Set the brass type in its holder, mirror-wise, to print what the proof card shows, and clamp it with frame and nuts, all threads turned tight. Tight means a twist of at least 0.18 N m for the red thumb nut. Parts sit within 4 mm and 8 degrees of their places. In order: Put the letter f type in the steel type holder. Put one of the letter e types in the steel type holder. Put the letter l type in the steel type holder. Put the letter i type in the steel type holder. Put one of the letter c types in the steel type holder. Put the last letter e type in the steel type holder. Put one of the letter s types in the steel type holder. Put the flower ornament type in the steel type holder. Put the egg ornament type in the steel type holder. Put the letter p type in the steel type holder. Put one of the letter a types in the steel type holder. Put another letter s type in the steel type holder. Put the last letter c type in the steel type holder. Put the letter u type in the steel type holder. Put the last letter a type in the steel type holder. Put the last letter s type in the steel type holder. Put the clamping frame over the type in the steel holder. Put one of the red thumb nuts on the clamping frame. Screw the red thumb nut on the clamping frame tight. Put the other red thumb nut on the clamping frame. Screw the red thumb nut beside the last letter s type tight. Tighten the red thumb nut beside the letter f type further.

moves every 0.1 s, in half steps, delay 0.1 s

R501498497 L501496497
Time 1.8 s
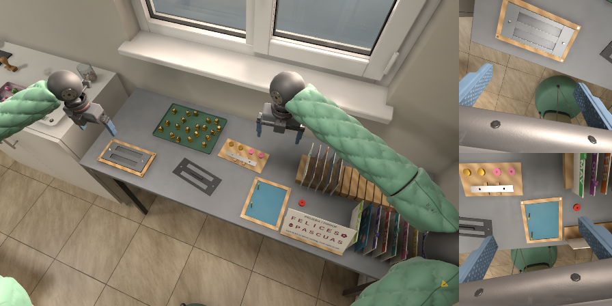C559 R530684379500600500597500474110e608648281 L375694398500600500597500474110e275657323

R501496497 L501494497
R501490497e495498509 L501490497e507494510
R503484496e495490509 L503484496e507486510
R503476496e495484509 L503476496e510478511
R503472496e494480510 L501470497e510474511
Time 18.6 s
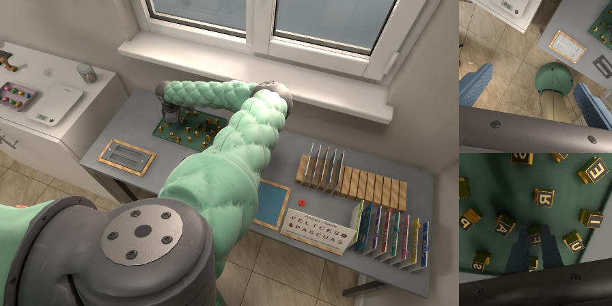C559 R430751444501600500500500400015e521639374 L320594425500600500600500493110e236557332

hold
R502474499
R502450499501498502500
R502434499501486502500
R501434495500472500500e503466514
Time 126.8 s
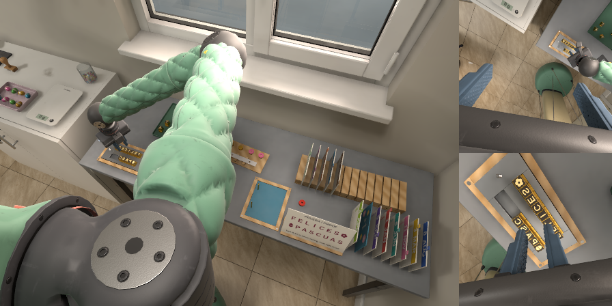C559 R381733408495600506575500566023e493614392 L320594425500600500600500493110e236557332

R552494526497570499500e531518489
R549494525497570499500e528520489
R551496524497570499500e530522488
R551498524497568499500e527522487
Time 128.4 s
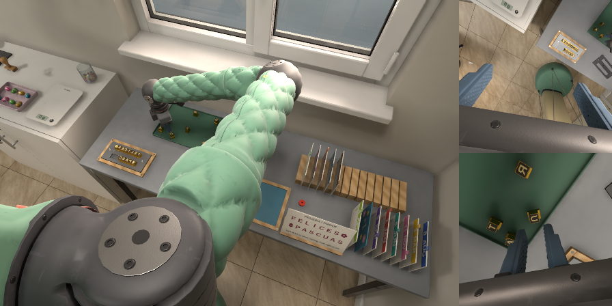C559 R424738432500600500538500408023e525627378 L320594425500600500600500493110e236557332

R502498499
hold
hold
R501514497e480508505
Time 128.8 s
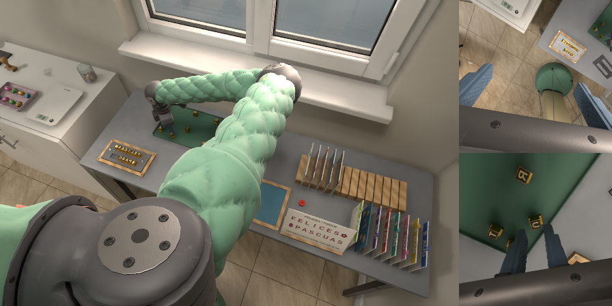C559 R425739432500600500537500407023e525628378 L319594425500600500600500493110e235557332

R501530497
R501538497
R503538498
R503532498
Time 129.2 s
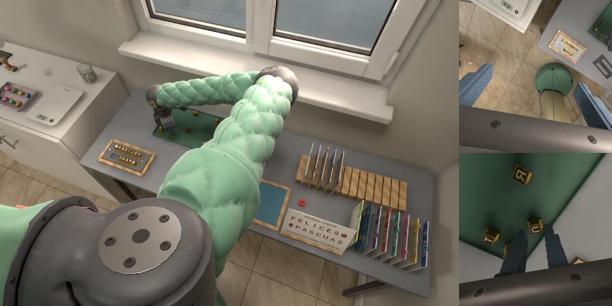C559 R425745432500600500537499407023e523630378 L320594425500600500600500493110e236557332

R502522499
R501510497
R501500497
hold
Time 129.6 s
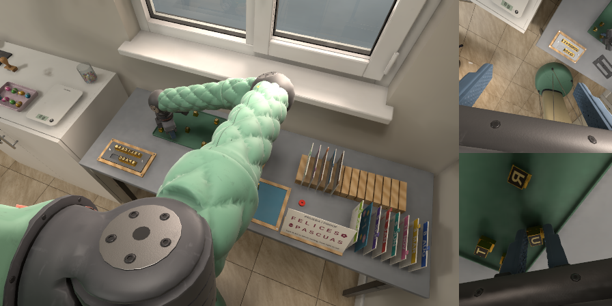C559 R425751432500600500537499407023e521634377 L320594425500600500600500493110e236557332

R502496499500500500477
hold
hold
R501498497
hold
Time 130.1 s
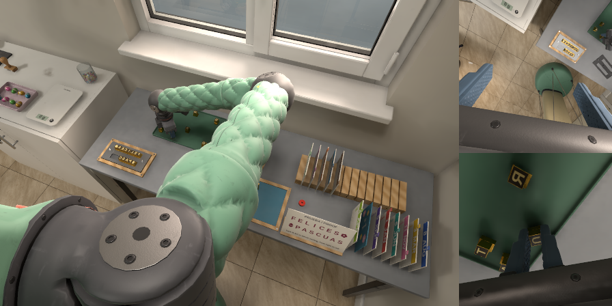C559 R425751432500600499537499407015e521634377 L320594425500600500600500493110e236557332

hold
R501476497e494490506
R501450497501498502500e501476511
R502430499501486502500e507466512
R497424495500474500500e505462513
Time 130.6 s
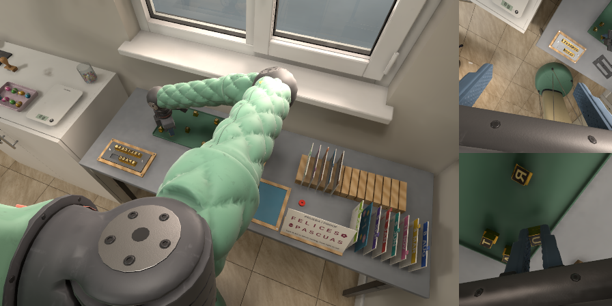C559 R425744432500600500539500408015e523630378 L320594425500600500600500493110e236557332

R482432489500460500500e489468518
R466450480500452500500e473474522
R449466471500442500500
R441476469499434498500
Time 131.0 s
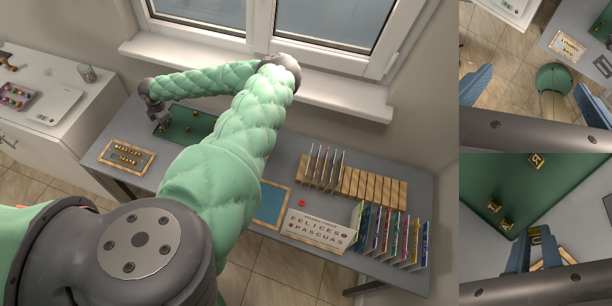C559 R419732430500600500565500424015e524622381 L320594425500600500600500493110e235557332

R439486466499430498500e446492522
R441490469500430500500e443492521
R444492470498430501500e442496519
R445496469498432501500e443498517
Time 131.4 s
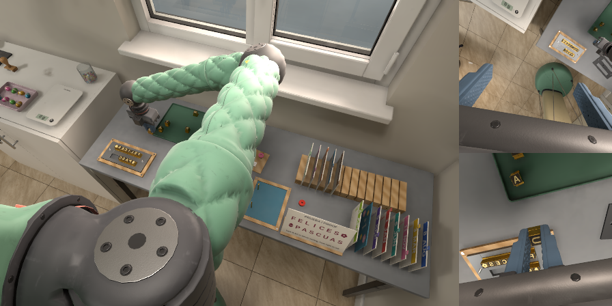C559 R406730423501600500594500467015e515619385 L319594425500600500600500493110e236557332

R445496469501430502500e441498518
R446496471501430502500e440498516
R444496470500430500500e439498514
R444496470500432500500e436498513
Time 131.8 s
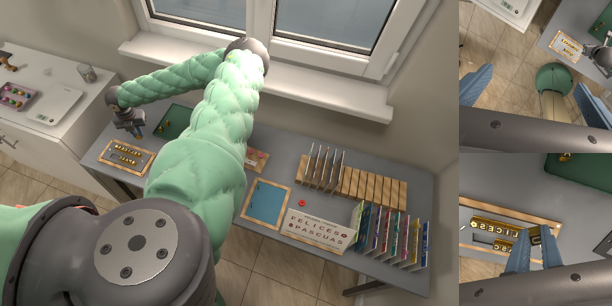C559 R394730417500600500598500518015e505616389 L320594425500600500600500493110e236557332

R443500468500430500500e431504512
R443502468500430500500e432504509
R439508466500430500500e428508507
R439514466500432500500e426514503
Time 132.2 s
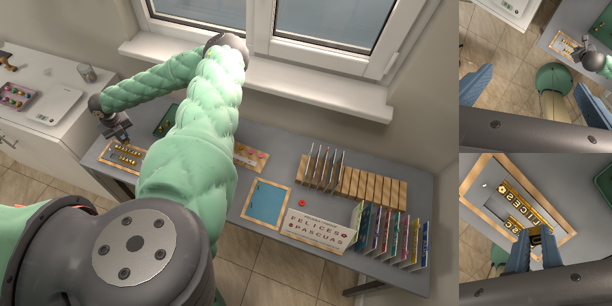C559 R381731411500600500576500565015e493615391 L319594425500600500600500493110e236556332

R441526469500436500500e426522499
R449538471500444500500e428530495
R468544479500464500500e444538491
R482540489501484502500e464536489
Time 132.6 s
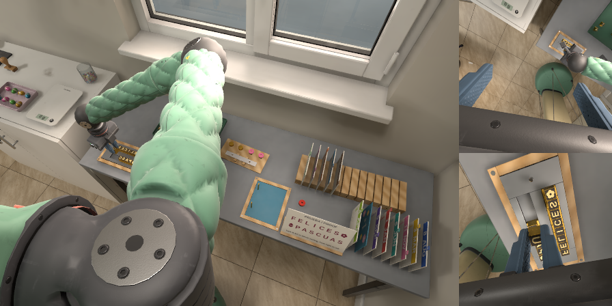C559 R369738405501600500541500591015e479617392 L319594425500600500600500493110e236556332

R496522498501496502500
hold
hold
hold
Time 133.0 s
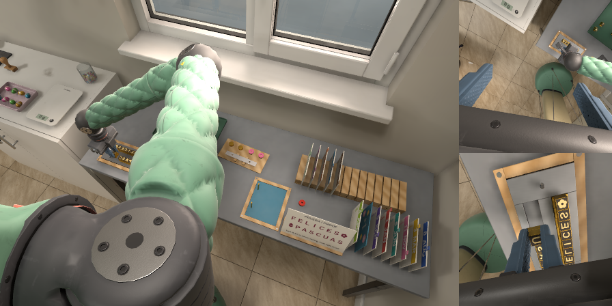C559 R368742404500600500538500593015e475621390 L320594425500600500600500493110e236556332

R501502497
R501508497
R503516498
R503520498
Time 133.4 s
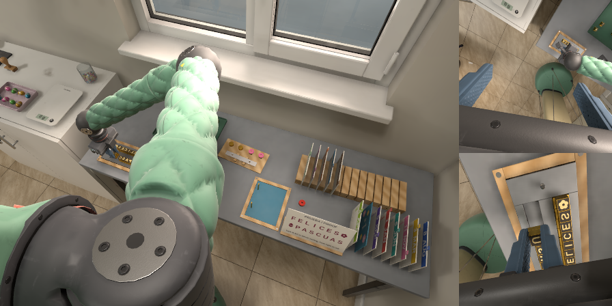C559 R367744404500600500538500592015e475622390 L319594425500600500600500493110e236556332

R502520496
R502516496
R505512497
R505508497
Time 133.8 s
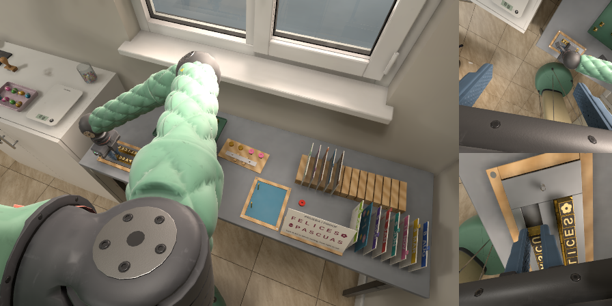C559 R368749404500600500538500592015e474625389 L320594425500600500600500493110e236556332

hold
hold
R503498498500500500510
R503498498500500500508
hold
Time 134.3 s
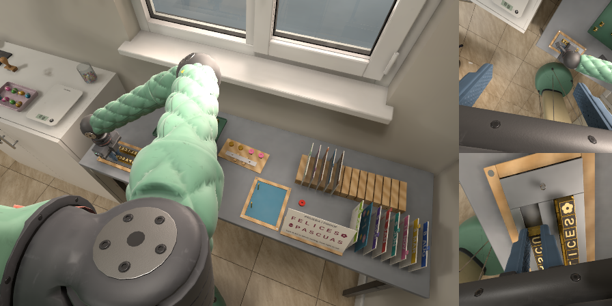C559 R368750404500600500538500592015e475626389 L320594425500600500600500493110e236556332

hold
R501492497
R501476497
R501456497e496478509
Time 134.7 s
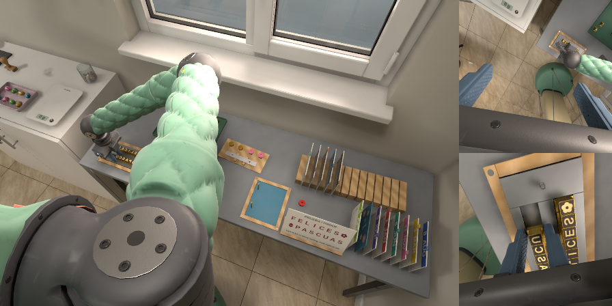C559 R368749404500600500538500592023e475626389 L320594425500600500600500493110e236556332

R502440499500498500500e500466512
R505438501e506468510
R521446516500498500500
R540462530500496500500
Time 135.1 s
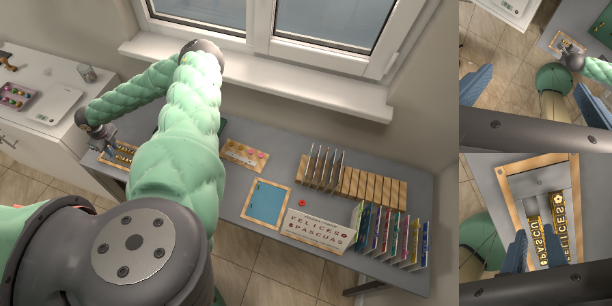C559 R369737405500600500537500593023e477618391 L320594425500600500600500493110e236556332

R562470552500494500500
R575480563500492500500e547482501
R586488573500490500500e546486499
R591492579500488500500e548494496
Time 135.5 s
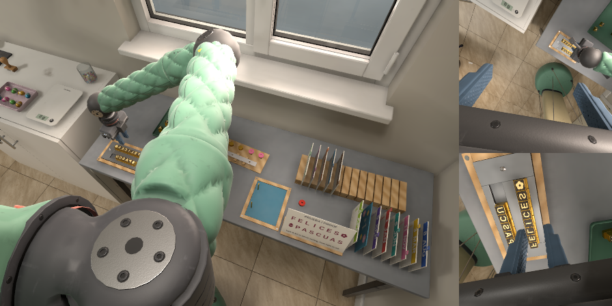C559 R385732419500600500531500595023e491611392 L320594425500600500600500493110e236556332

R589500576500490500500e544502493
R589504576500492500500e539506492
R577512567500492500500e525516491
R567518556502494499500e511524491
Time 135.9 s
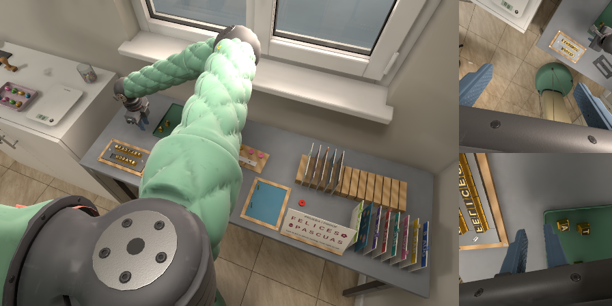C559 R401733434500600499525501597023e499610391 L320594425500600500600500493110e236557332

R546526536502496499500e498532492
R525528520e487534494
R511518507e483522498
hold
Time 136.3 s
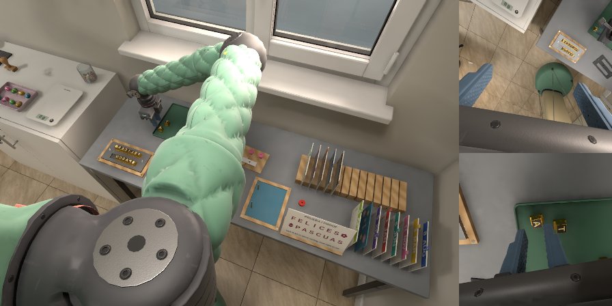C559 R409740441500600500523500597023e503614390 L320594425500600500600500493110e236557332

hold
hold
R502514496
R502530496
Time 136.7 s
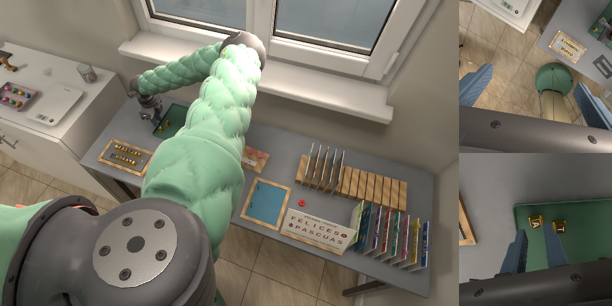C559 R409740441500600500523500597023e503614390 L320594425500600500600500493110e236557332

R501540497500498500500
R499538498
R501534497
R503520498
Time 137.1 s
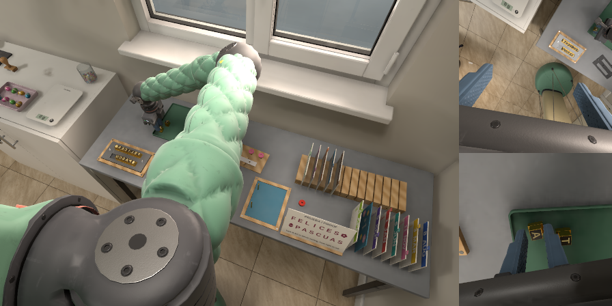C559 R409748441500600500522500598023e500620389 L320594425500600500600500493110e236557332

R503510498
hold
R501496497
R501496497500500500477
hold
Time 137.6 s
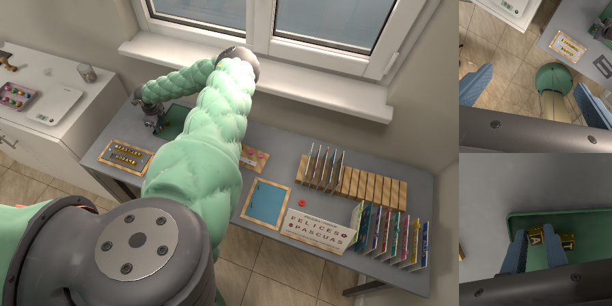C559 R409751441500600500522500598023e499622388 L320594425500600500600500493110e236557332

hold
hold
hold
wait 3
R503472498e491490505
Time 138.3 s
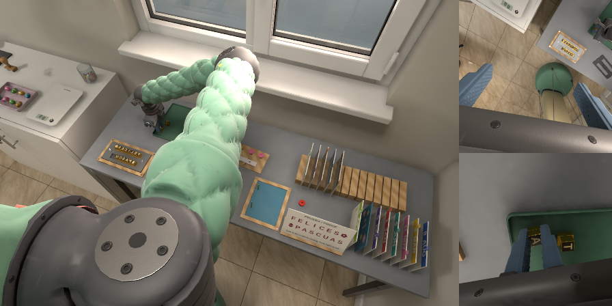C559 R409751441500600500522500598015e499622388 L320594425500600500600500493110e236557332

R501448497e499476507
R501428497e505468509
R497426490500502500500e505466509
R481430483500504500500e496468509
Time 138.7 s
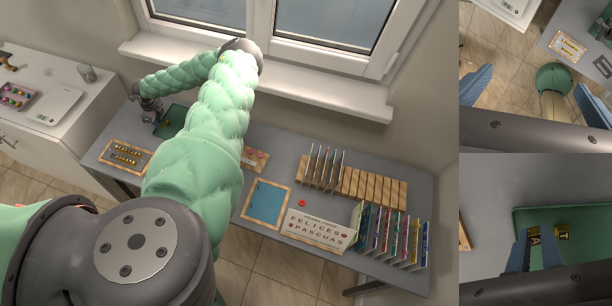C559 R409740441500600500522500597015e503613390 L320594425500600500600500493110e236556332

R461448467500506500500e475486509
R433466446500506500500e457498509
R413476432500508500500e439506510
R402486420500510500500e427514509
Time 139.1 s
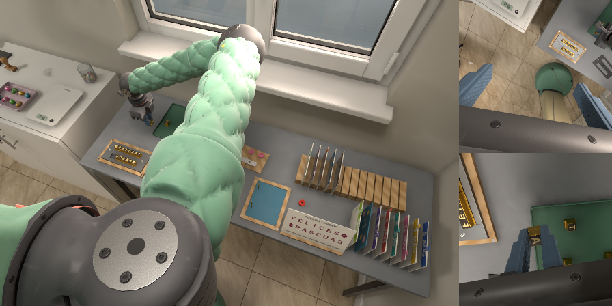C559 R401731435500600500526500597015e501609391 L320594425500600500600500493110e235556332

R400494417500510500500e421520506
R401502418500510500500e418530501
R403512419498510501500e413536497
R417530432501508502500
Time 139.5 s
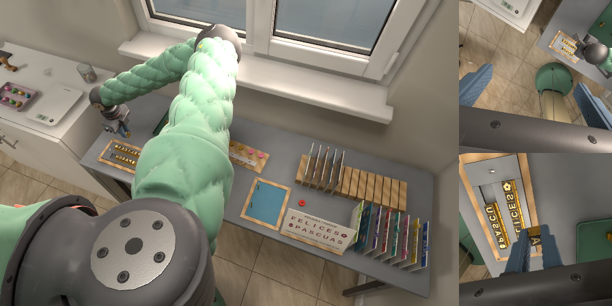C559 R379730418501600500533500594015e486611393 L319594425500600500600500493110e236556332

R435544447501506502500
R460548465
R483542482
R498526492
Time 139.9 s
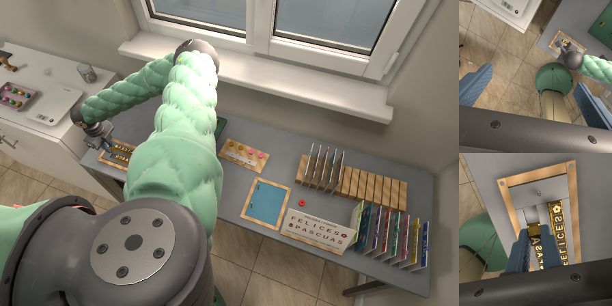C559 R365739407500600500537500593015e473619391 L320594425500600500600500493110e236556332

hold
hold
hold
R501502497
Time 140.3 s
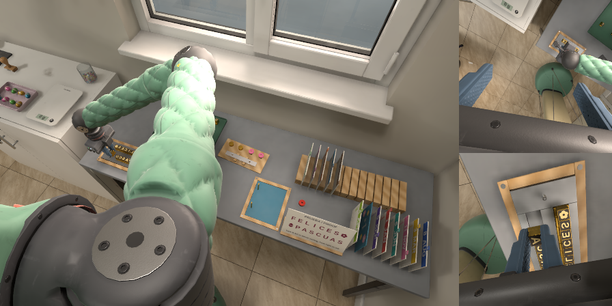C559 R364743406500600500537500593015e472622390 L320594425500600500600500493110e236556332

R499510498
R501516497e481514495
R503520498
R503518498
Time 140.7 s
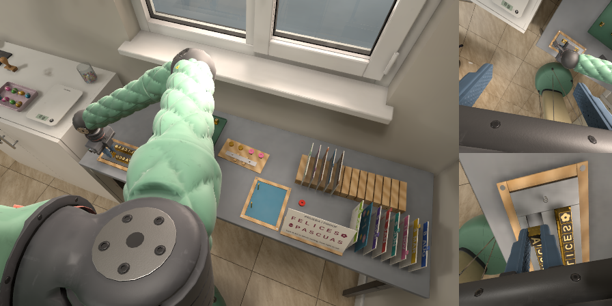C559 R364745406500600500537500593015e471623390 L319594425500600500600500493110e236556332

R503514498500502500500
R505512497
R505508497
R503502498
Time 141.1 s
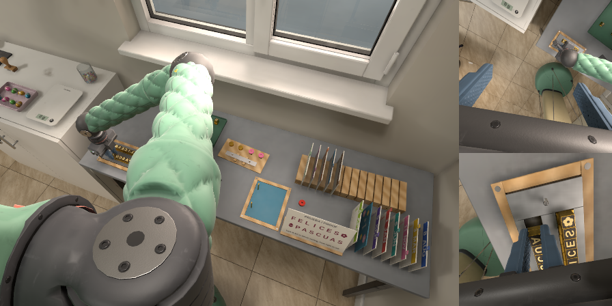C559 R364749406500600500538500593015e470626389 L320594425500600500600500493110e236556332

hold
hold
R502498496500500500510
R502498496500500500508
hold
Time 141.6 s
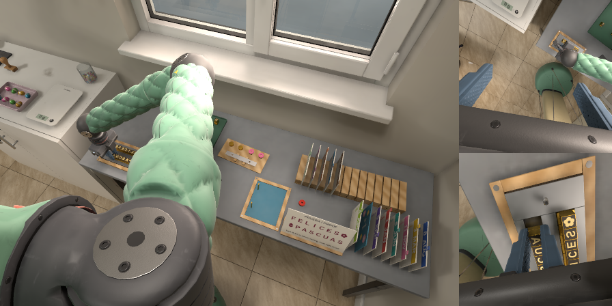C559 R365750406500600500538500593023e470626389 L320594425500600500600500493110e236556332

hold
R502482499
R502458499
R504440500501504502500
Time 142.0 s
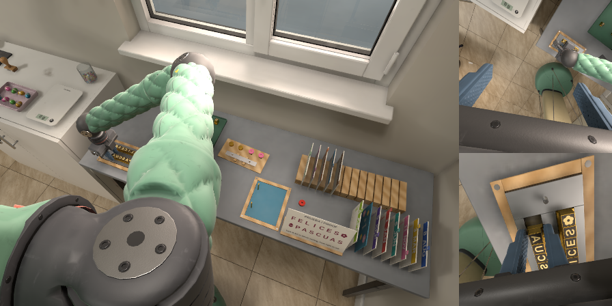C559 R365746406500600500538500593023e472624389 L320594425500600500600500493110e236556332

R508432502501510502500e511466512
R527438515501518502500
R555450536502528503500
R585470553502538503500
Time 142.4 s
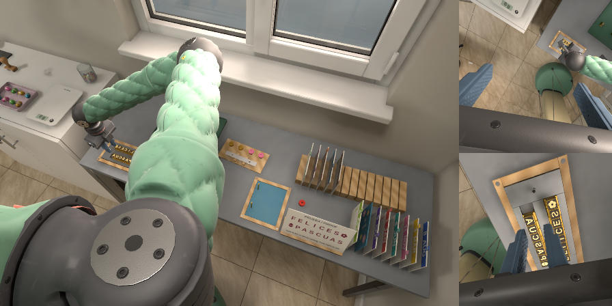C559 R368735408499600501547500588023e476617392 L319594425500600500600500493110e236556332

R604482565503548505500e580494496
R611490570506558506500e585496491
R612494572507562505500e582504486
R613496574507566505500e575510482
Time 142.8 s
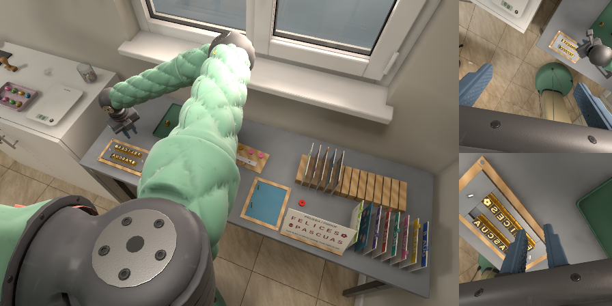C559 R390732423496600505577500564023e496614391 L320594425500600500600500493110e236556332

R613496574509566504500e570508481
R616498574509566504500e563508480
R615498573508566502500e555510480
R616496574510564501500e546512480
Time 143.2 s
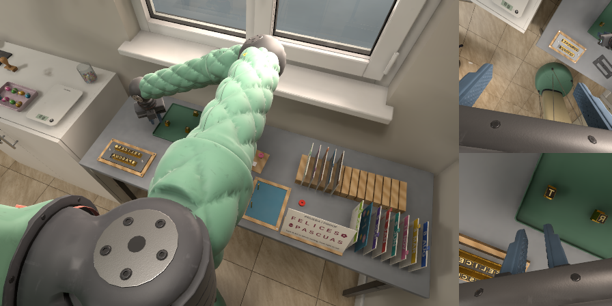C559 R414732439497599512598500521023e514614387 L320594425500600500600500493110e236557332

R617500572509558500500e538510483
R610504568507550501500e527510487
R604512565506544499500
R581520548505530497500
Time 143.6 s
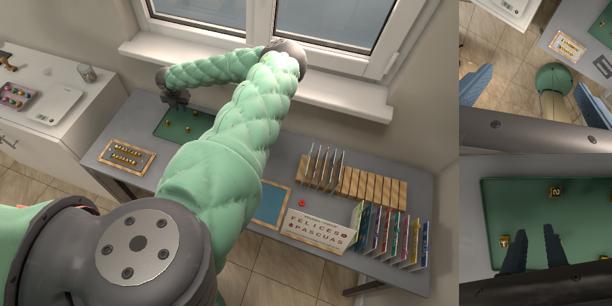C559 R438733455503598518598500479023e526614382 L320594425500600500600500493110e236557332

R555530531503518498500
R527526515
R511512503
hold
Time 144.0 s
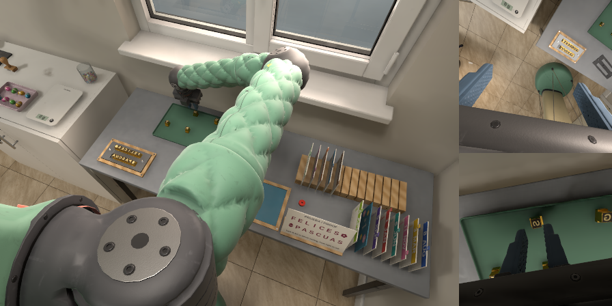C559 R448739461506598519595500468023e528618380 L320594425500600500600500493110e235557332

hold
hold
R501512497
R501528497e468526504
R501538497e465530504
